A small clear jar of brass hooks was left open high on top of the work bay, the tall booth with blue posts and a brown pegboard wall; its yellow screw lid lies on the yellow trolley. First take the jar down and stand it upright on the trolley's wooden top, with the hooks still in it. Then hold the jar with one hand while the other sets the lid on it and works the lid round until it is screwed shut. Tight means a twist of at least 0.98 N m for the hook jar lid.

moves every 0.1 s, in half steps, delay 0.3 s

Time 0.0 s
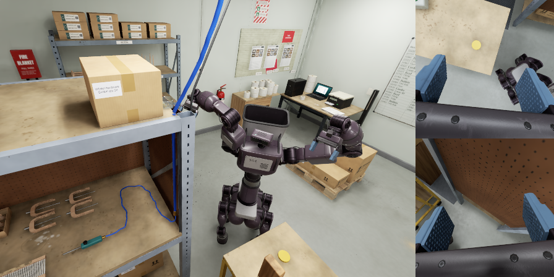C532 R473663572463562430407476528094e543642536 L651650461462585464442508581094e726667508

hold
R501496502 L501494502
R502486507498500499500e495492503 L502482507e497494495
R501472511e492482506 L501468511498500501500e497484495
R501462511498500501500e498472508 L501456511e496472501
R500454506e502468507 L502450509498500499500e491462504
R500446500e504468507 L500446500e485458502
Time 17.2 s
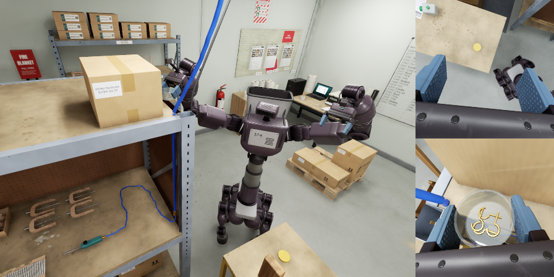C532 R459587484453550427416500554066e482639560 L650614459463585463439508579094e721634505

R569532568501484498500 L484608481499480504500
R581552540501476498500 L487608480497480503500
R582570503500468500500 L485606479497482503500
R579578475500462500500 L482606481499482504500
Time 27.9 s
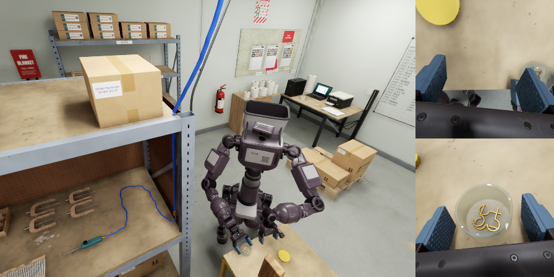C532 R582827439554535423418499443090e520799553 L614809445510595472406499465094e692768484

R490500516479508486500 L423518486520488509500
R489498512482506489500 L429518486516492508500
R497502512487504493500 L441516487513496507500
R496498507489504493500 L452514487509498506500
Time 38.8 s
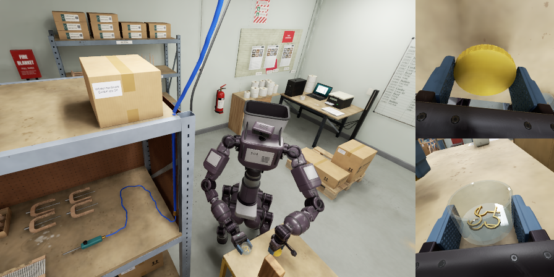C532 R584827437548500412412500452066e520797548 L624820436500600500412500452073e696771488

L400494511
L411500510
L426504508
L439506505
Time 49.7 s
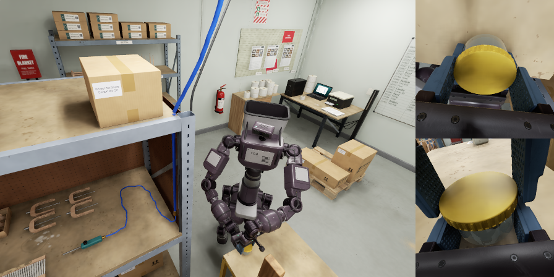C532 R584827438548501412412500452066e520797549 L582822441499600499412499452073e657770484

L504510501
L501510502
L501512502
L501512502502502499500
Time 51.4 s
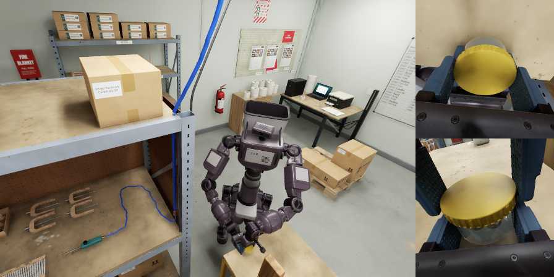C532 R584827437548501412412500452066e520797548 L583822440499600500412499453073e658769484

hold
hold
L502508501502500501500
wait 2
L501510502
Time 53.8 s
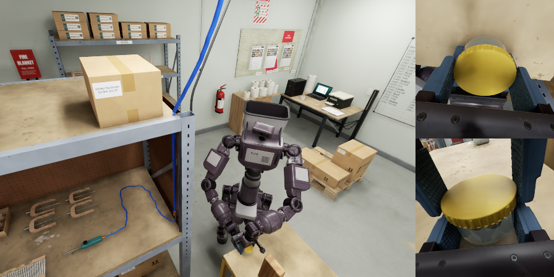C532 R584827437548501412412500452066e520796548 L583823440499600500412499453073e657769484

L507508504
L507510504
L510510503
hold
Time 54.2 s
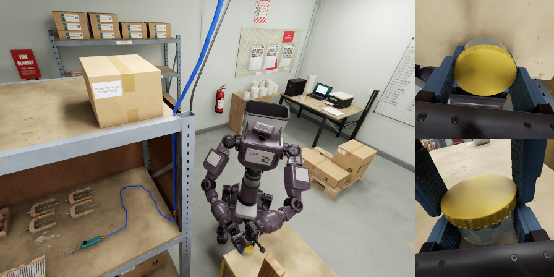C532 R584827438548501412412499452066e520797549 L583823441498600500412498453073e658770484

L509510498
L509510498
L509510496
L510510494
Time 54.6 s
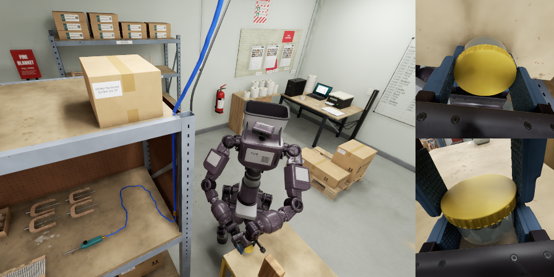C532 R584827438548501412412499452066e520797549 L583823441498600500412498453073e658770484

L508510494
L506512493
L506510493
L504510493
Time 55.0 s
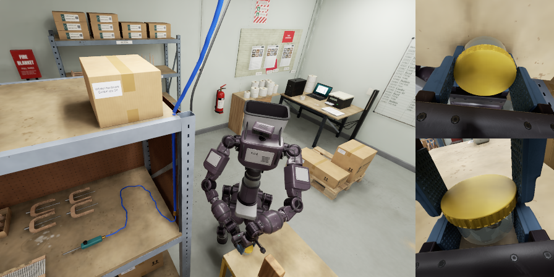C532 R584827437548502412412499452066e520797549 L583823440498600501411498454073e658769484

L502510492
L502508494
L501508496
L501508498
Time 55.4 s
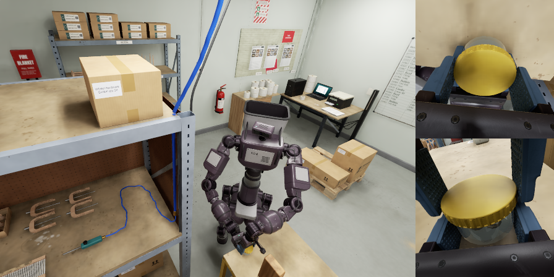C532 R584827437548502412412500452066e520797548 L583823440498600502411499454073e657769484

L499508498
L498508499
L499508504
L499506504
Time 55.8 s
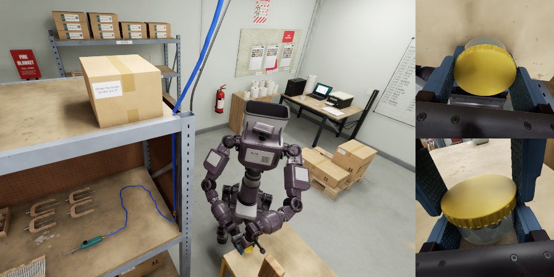C532 R584827437548501412412500452066e520797548 L583823440498600501411499454073e657769484

L499506504
L500508506
L500508508
L500506508
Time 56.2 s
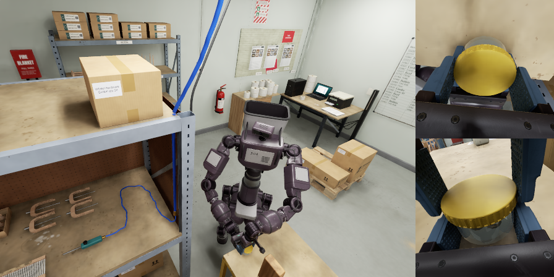C532 R584827437548501412412500452066e519796548 L583823440499600501412499453073e657769484

L502508509
hold
L504508507
L504508509
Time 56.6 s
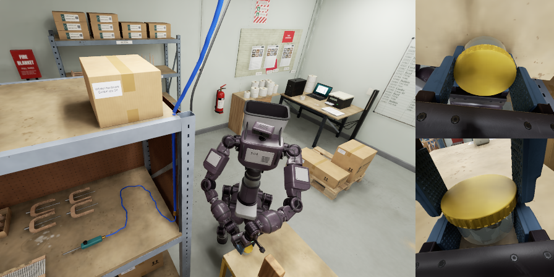C532 R584827438548501412412500452066e519796548 L583823441499600500412499453073e657769484

L504508507
L507510506
L507510506
L509510504
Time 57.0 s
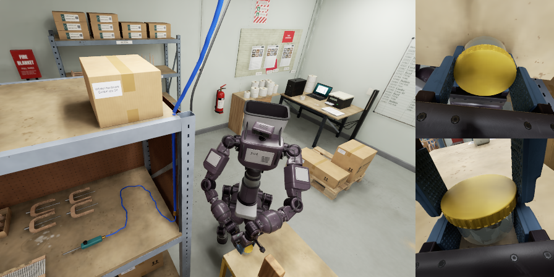C532 R584827438548501412412499452066e519797549 L583823441498600500412498453073e658770484

hold
L510510503
L508510500
L504512499
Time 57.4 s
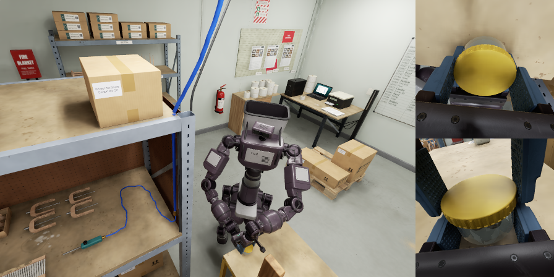C532 R584827438548501413413499452066e520797549 L583823441498600500412498453073e659770484

L502512499502498499500
L499510498
L499510498501498498500
L498510499501500498500
hold
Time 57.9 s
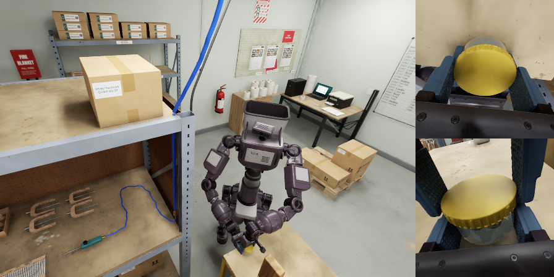C532 R585827438548502412412499452066e520797549 L583823441498600501412499453073e658769484

hold
L500510500500526500500
L500512500500554500500
L502512501500578500500
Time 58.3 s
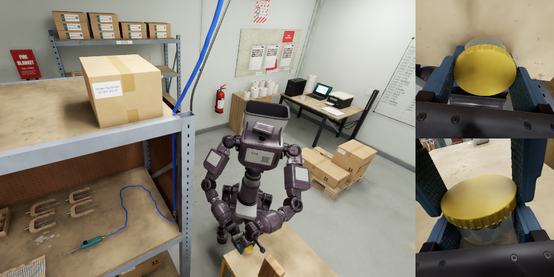C532 R584827438548501412412500452066e520797549 L583823440499600501412499453073e657769484

L500512500500594500500
L500512500498600499500
L500512500498602499500
L500512500498604499500
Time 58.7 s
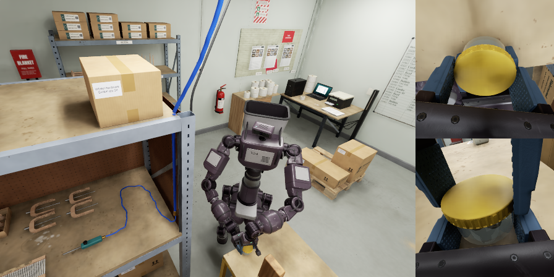C532 R584827438548501412412500452066e520797549 L583823440499600501400499494073e658767482

L500512500500604500500
L499512502500602500500e499492496
L499512502498602499500e501494496
L499512502498604499500e499490496
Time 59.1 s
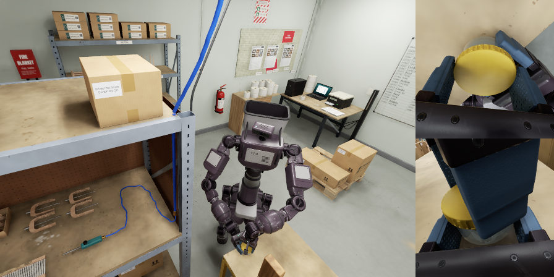C532 R584827438548501412412500452066e520797549 L583823440499600501423499564073e659763480

L499510502500600500500e499488496
L499510502500582500500
L499510502500560500512
L499510502500534500500
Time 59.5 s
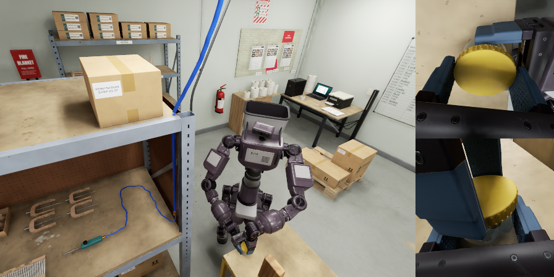C532 R584827438548501412412499452066e520797549 L583823440499600501487499599073e659760478

hold
hold
hold
hold
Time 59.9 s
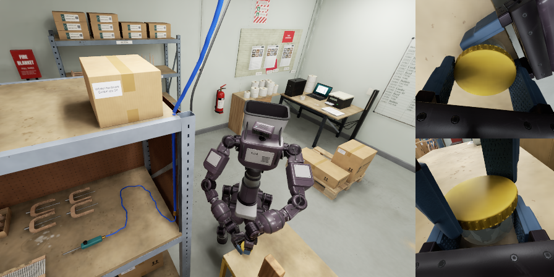C532 R584827438548501412412499452066e520797549 L583823440499600500524500597073e659757477

L500500500499496502500
L500502500500474500500
L500502500500446500500
L498502501500418500500
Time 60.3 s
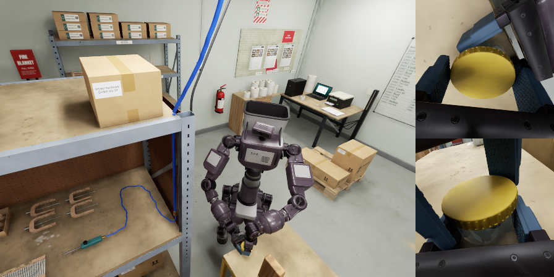C532 R584827437548501412412500452066e520797548 L583824441499600501524499597085e659758477

L497502503502400501500
L495502503502392501500
L498502501500390500500e497524512
L498500499500390500500
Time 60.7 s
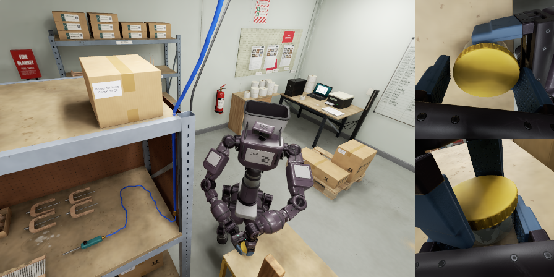C532 R583827438548501412412500452066e519796548 L584824440500600501478499598085e659759478

L497500503502390501500
L498500501502390501500
L499500502501390498500
L500502500501390498500
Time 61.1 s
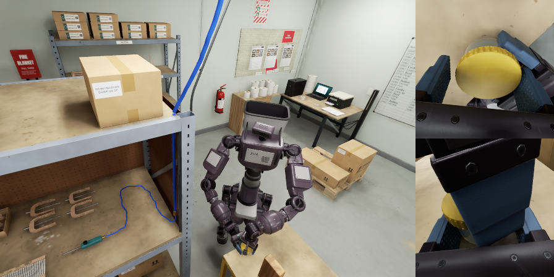C532 R584827437548501412412500452066e519796548 L583824440499600501414499551085e659764480

L498500499500396500500e494524517
L500500500502414501500
L499500504502438501500
L492500506502466501500
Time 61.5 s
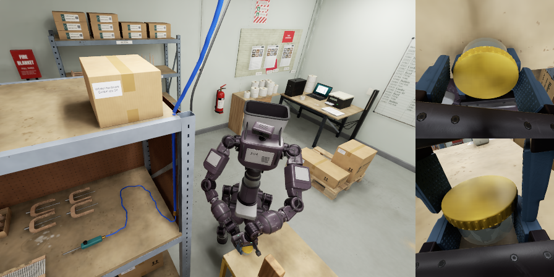C532 R584827437548501412412500452066e520797549 L583824440499600501404499473085e658767482

L489500510502488501474
L489500510501496502500
hold
hold
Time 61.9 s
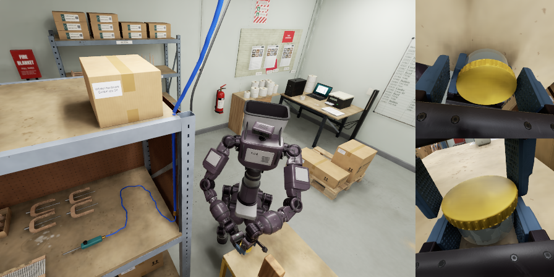C532 R583827439550500413413500450066e517795548 L585824439500600500421500439086e658770484

hold
hold
hold
hold
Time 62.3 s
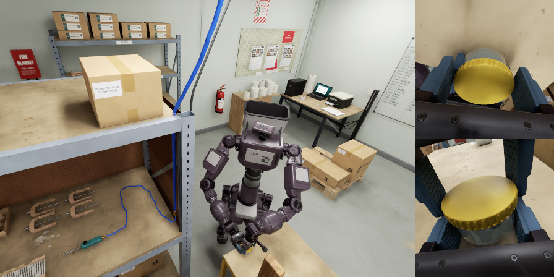C532 R583827439550500413413499450066e517795548 L584824439500600499421499439074e658770484

L491500510503520503500
L491500510503546503500
L493500513504570501500
L493500513504586501500
L495500513503594503500
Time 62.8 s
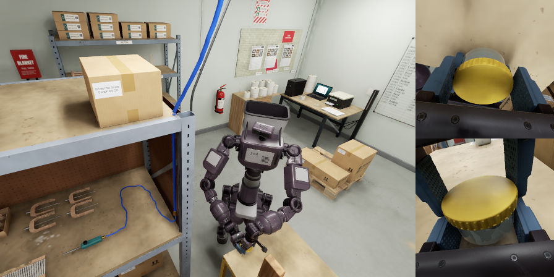C532 R583827439549500413413499451066e518796549 L584824439500600499418499442074e657770484

L496500514503594503500
L498500514504596501500
L499500512504598501500
L501500513502598501500
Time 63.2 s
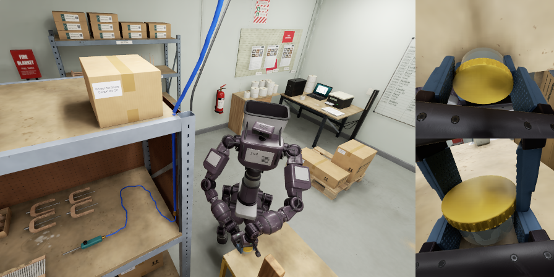C532 R584827439548500412412498452066e520797550 L583824439500600499400500494074e657766482

L503500511502596499500e507492496
L506502510502588499500
L506502508502580499500
L509502506502570499500
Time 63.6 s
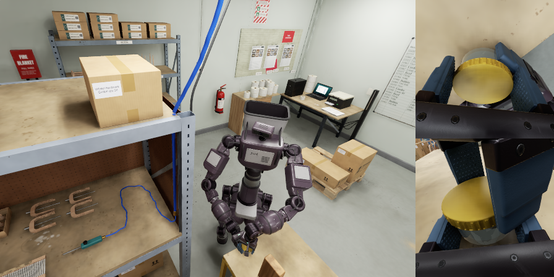C532 R585827439548500412412498452066e520798550 L582824439499600499418499558074e658763480

L509502506502560499500
L509502504502550499500
L510502503501542496500
L512502503501538496500
